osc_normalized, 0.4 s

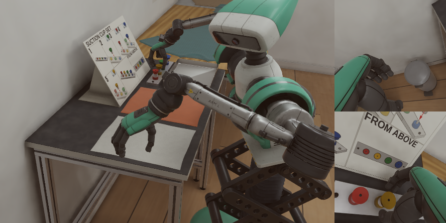R 357 -597 60, -6 5 -100, 77 -64 -8, 43, tips 15 18 124, 24 75 125, 7 76 126, -10 41 64, -22 40 58. L 479 276 192, 0 -1 -100, -100 1 0, 52, tips 15 -14 124, 21 -80 126, 4 -81 125, -12 -81 122, -27 -83 109. Base. Camera 489 1087 772, -9 -86 -50, -100 8 4

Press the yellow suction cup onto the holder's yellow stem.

[-0.100, 0.089, 0.109, -0.070, -0.075, -0.002, 0.10, 0.000, 0.000, 0.000, 0.000, 0.000, 0.000, 0.000, 0.000, 0.000, 0.000, 0.002, 0.006, 0.000, 0.000, 0.000, 0.000, 0.000, 0.000, 0.000, 0.000, 0.000, -0.09, 0.000, 0.000, 0.000, 0.000, 0.000, 0.000, 0.000, 0.000, 0.000, 0.000, 0.000, 0.000, 0.000, 0.000, 0.000, 0.000, 0.000, 0.000]
